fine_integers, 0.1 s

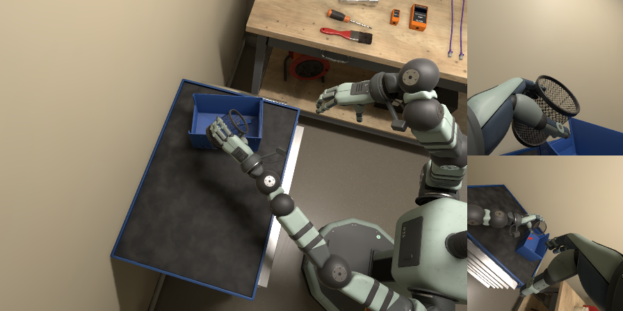R 475 -180 373, 0 0 -100, 100 0 0, 81, tips 13 -10 103, 18 89 104, 3 90 105, -11 90 102. L 745 -151 205, 51 -79 -36, -71 -14 -69, 79, tips 13 7 104, 17 -86 105, 3 -82 106, -11 -86 103. Camera 625 271 1087, 9 -36 -93, -96 -28 2
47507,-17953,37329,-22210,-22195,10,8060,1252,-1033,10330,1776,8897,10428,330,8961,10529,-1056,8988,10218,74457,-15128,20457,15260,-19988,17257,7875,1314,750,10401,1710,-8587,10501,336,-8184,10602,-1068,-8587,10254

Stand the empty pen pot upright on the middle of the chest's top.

47492,-17964,37333,-22228,-22199,-1,8060,1251,-1032,10330,1776,8897,10428,329,8961,10529,-1056,8988,10219,74985,-12448,20408,15740,-17454,15949,6359,1175,-1708,10681,1698,-7667,10723,342,-6822,10518,-1055,-8218,10262
